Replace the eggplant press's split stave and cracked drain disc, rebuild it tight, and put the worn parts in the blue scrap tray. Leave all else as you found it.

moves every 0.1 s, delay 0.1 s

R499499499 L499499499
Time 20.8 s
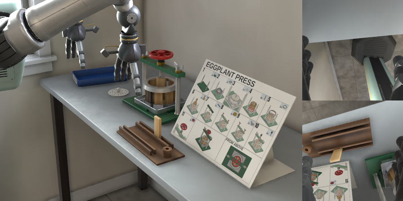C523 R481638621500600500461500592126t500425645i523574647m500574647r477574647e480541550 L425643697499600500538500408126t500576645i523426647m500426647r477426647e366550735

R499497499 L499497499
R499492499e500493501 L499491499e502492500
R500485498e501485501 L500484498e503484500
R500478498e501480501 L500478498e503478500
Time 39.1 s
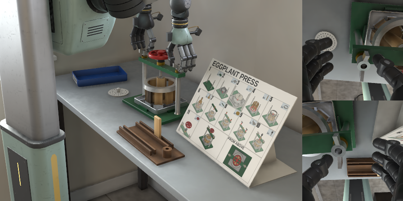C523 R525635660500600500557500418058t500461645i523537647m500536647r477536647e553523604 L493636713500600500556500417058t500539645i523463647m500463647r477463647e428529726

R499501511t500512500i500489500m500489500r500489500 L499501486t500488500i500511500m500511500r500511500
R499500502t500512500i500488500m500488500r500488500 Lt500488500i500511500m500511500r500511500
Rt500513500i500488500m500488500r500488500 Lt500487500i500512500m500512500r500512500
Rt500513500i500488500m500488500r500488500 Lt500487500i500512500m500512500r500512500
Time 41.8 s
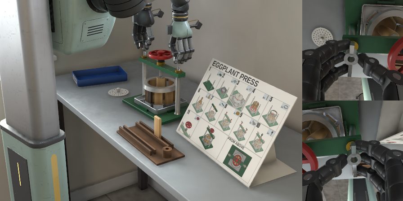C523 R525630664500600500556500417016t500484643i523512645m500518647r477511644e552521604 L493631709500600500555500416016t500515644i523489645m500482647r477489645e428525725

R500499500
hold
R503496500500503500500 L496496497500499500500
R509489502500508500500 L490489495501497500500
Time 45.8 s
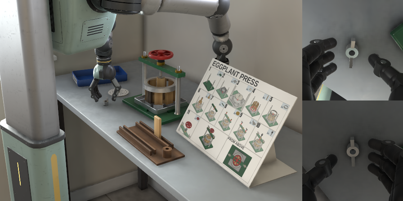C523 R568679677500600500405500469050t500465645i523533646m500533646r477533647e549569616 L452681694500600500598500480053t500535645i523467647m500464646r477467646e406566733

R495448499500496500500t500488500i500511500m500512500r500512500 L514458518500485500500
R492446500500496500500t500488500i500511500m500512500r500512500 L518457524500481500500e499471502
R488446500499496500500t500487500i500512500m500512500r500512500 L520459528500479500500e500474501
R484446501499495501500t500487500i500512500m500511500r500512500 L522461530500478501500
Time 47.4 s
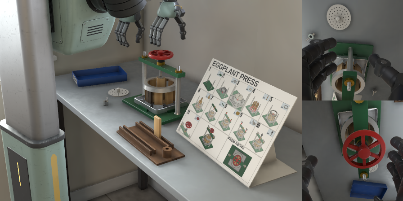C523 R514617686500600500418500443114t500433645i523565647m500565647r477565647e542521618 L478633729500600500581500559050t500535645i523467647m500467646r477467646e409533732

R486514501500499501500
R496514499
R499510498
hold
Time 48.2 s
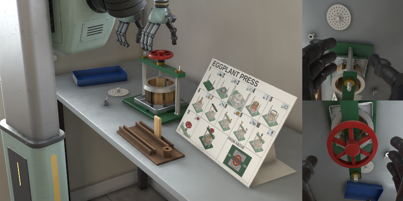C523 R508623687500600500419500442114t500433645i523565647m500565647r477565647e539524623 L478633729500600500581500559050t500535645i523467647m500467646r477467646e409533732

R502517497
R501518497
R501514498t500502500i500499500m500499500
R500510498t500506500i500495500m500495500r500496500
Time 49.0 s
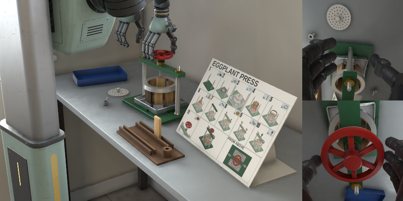C523 R509632687500600500419500442097t500442645i523554647m500556647r477555647e540530625 L478633729500600500581500559050t500535645i523467647m500467646r477467646e409533732

Rt500493500i500489500m500501500r500490500
Rt500497500i500499500m500499500r500502500
Rt500512501i500495500m500491501r500497500
Rt500528500i500488500m500484501r500489500
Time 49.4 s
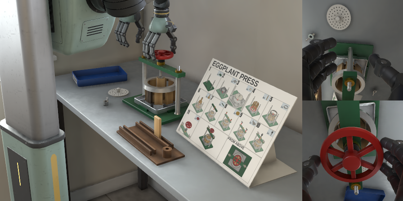C523 R509632686500600500419500442097t500441646i523550647m500556647r477552647e540530625 L478633729500600500581500559050t500535645i523467647m500467646r477467646e409533732

Rt500537497i500481499m500480500r500482499
Rt500534497i500481499m500479500
Rt500536496i500477499m500475500r500479499
R499497499500499500500
R499486499
R500475499i500479498m500476499
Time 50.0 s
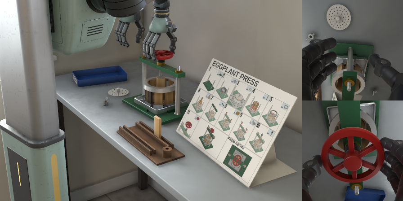C523 R509632686500600500419500442093t500444646i523549647m500555647r477550647e540530625 L478633729500600500581500559050t500535645i523467647m500467646r477467646e409533732

R500479498
R499492497
hold
hold
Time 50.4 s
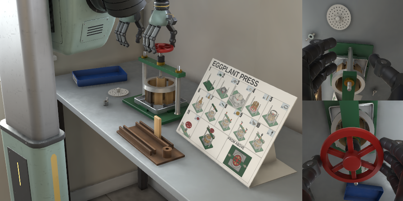C523 R509625686500600500419500441093t500443645i523548647m500554647r477550647e540526623 L478633729500600500581500559050t500535645i523467647m500467646r477467646e409533732

R500505499
R500510498
R500511498
R500509498
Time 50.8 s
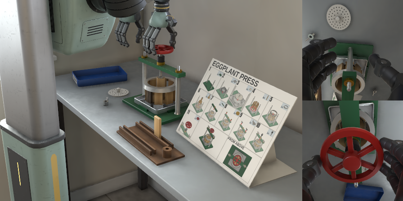C523 R509627687500600500419500441093t500443645i523548647m500554647r477550647e540527624 L478633729500600500581500559050t500535645i523467647m500467646r477467646e409533732

R500508498
R500508499
R500505499
hold
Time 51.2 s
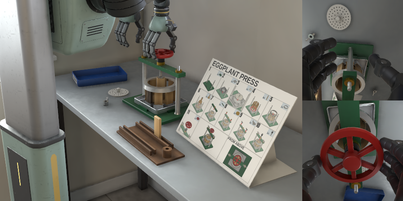C523 R509632686500600500419499441093t500443645i523548646m500554647r477550647e540530625 L478633729500600500581500559050t500535645i523467647m500467646r477467646e409533732

hold
R500502499
R500506499
R500509499e498503503
R501511499
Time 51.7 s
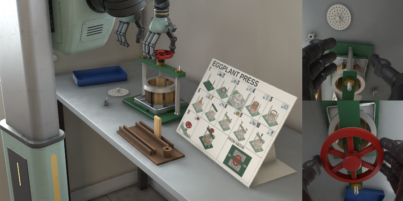C523 R509632686500600500419500441093t500443645i523548646m500554646r477550647e540530625 L478633729500600500581500559050t500535645i523467647m500467646r477467646e409533732

R501511499m500478500r500481499
hold
hold
hold
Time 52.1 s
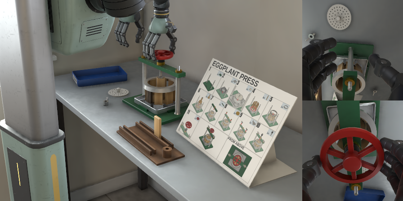C523 R509632686500600500419500441093t500443645i523548646m500554646r477550647e539530625 L478633729500600500581500559050t500535645i523467647m500467646r477467646e410533732

hold
R500505499
R500498499
R500486499
R500474499
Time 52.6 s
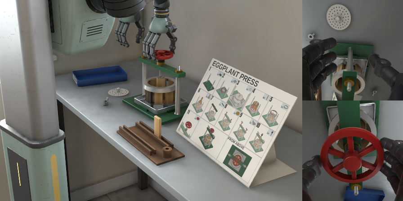C523 R509631686499600499419499441093t500444645i523549646m500555646r477550647e539529625 L478633730500600500581500559050t500535645i523467647m500467646r477467646e410533732

R499474499
hold
hold
hold
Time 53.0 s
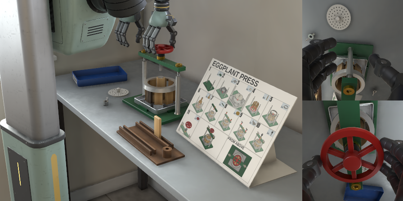C523 R509626686500600500419500441093t500443645i523548646m500554646r477550647e539526624 L478633729500600500581500559050t500535645i523467647m500467646r477467646e409533732

hold
R500495498
hold
R500492498
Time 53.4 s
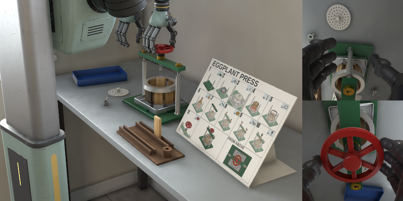C523 R509626687499600500419499441093t500443645i523548646m500554646r477550647e539526624 L478633730500600500581500559050t500535645i523467647m500467646r477467646e409533732

R500487498
R500480498
R500473498
R503463497e494476493
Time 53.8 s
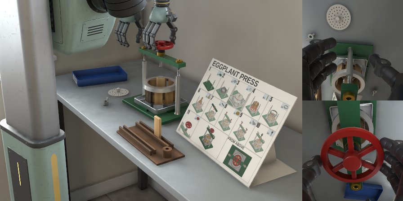C523 R509619687500600500419500441093t500443645i523548646m500554646r477550647e539522622 L478633729500600500581500559050t500535645i523467647m500467646r477467646e409533732

R511457496500499500500e493467488 L499499498
R521460493500498500500e498472484 L503498493
R533469490e505482481 L511496482500502500500
R542479488500498500500e509490481 L521495470500504501500
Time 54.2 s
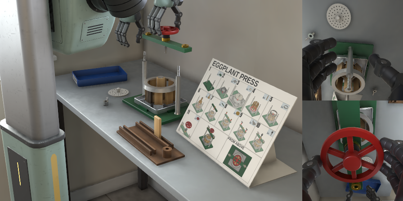C523 R517605685500600500420499440093t500443645i523548646m500554646r477550647e539511615 L480632727500600499582500558050t500535645i523467647m500467646r477467646e412533732

R547487488501498500500e510495483 L529494460500505501500
R546492487501498500500e510498485 L532494455500506501500
R544494486500498499500e509499486 L532496453500507501500e545489482
R542494483500497499500e509499486 L532499453499508501500e547490478
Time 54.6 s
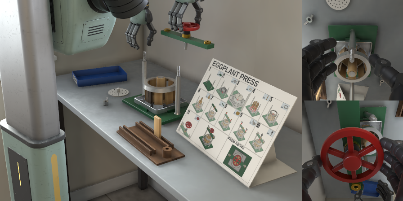C523 R538602680500600500422500437093t500443645i523548646m500554647r477550647e544510606 L494631709498600499586502550050t500535645i523467647m500467646r477467646e428530726

R541494480500497500500e509499484 L531505454499508501500e546500477
R540494477500498500500e509499482 L528514458499507501500e542510479
R539495475500498499500e510500481 L524523464500507500500
R537495472500498499500e510500480 L518529473500506500500
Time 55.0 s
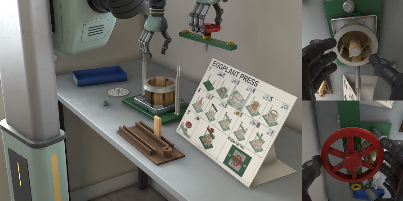C523 R557602671500600500425500434093t500443645i523548646m500554647r477550647e549510597 L507637691496600499592504540050t500535645i523467647m500467646r477467646e447532717

R534495470500498500500 L510533484499504500500
R533494468500498500500 L503530492499503500500
R530494466500498499500 L500520497
R528494465500498499500 L498511499
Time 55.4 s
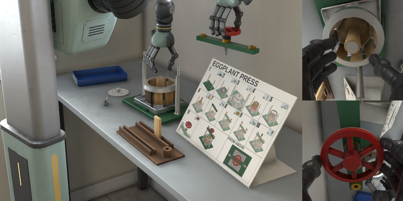C523 R573601657500600500427500432093t500443645i523548646m500554647r477550647e554510585 L510649686495600498593505536050t500535645i523467647m500467646r477467646e453540714

R527495464500498500500
R526495467500498500500
R522494472 L498499500
R514494481500499499500
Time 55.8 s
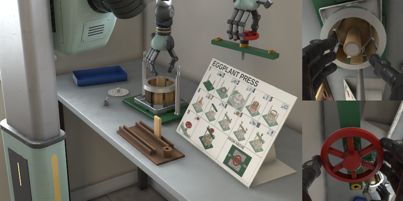C523 R584601644499600500429500430093t500443645i523548646m500554647r477550647e556511576 L510650686496600498593505536050t500535645i523467647m500467646r477467646e453541714

R505495491
hold
hold
hold
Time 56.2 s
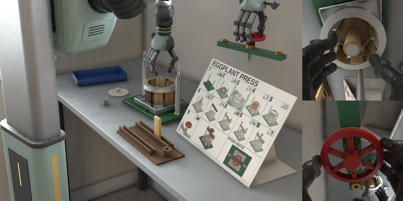C523 R587601641500600500430500429093t500443645i523548646m500554647r477550647e557511573 L510650686496600498593505536050t500535645i523467647m500467646r477467646e453541714

hold
hold
R496495499
L497499500
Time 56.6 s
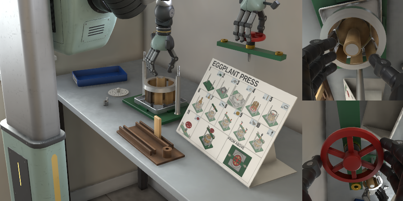C523 R587601640500600500429500429093t500443645i523548646m500554647r477550647e557511572 L510650686496600498593505536050t500535645i523467647m500467646r477467646e453541714

R496494500
hold
hold
hold
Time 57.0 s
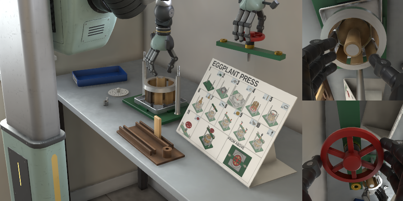C523 R586601641500600500430500429093t500443645i523548646m500554647r477550647e557511572 L510650686496600498593505536050t500535645i523467647m500467646r477467646e453541714

hold
hold
L497507501
L496515501
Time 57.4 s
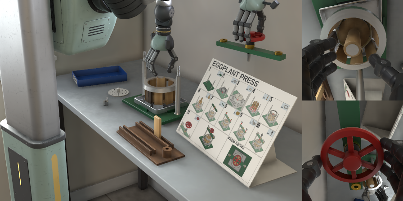C523 R586601640500600500429500429093t500443645i523548646m500554647r477550647e557511572 L510651686496600498593504536050t500535645i523467647m500467646r477467646e453541714

L497517501
L498513501t500498500i500502500m500501500r500502500
L498509500t500495500i500506500m500505500r500505500
L498506500t500491500i500509500m500508500r500508500
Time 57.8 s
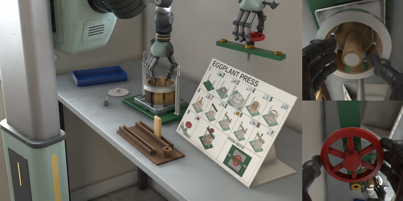C523 R586601641500600500429500429093t500443645i523548646m500554647r477550647e557511572 L509658686496600498593505536049t500534645i523468647m500467646r477468646e454545714

L498503499t500489500i500511500m500511500r500510500
Lt500489500i500505500m500510500r500506500
Lt500495500i500506500m500505500r500505500
Lt500499500i500501500m500501500r500501500
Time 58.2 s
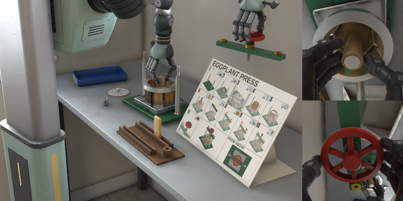C523 R586601640500600500429500429093t500443645i523548646m500554647r477550647e557511572 L510659686496600498593504536031t500525646i523478647m500476647r477477646e454547714

Lt500493498i500503499m500504499r500502500
Lt500487495i500505498m500507498r500505498
Lt500484494i500507498m500509497r500507498
Lm500510497
Li500505499m500514496r500504499
